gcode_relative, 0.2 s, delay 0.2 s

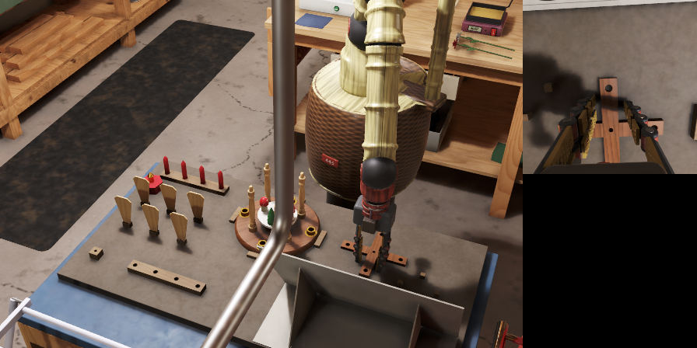R 488 330 44, -1 0 -100, 27 -96 0, 44. Base. Camera 1538 907 1245, -59 -52 -62, -65 76 -3

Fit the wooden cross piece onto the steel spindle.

G91 G1 X0.0 Y0.0 Z0.0 A0.0 B0.1 C0.0 S4.3
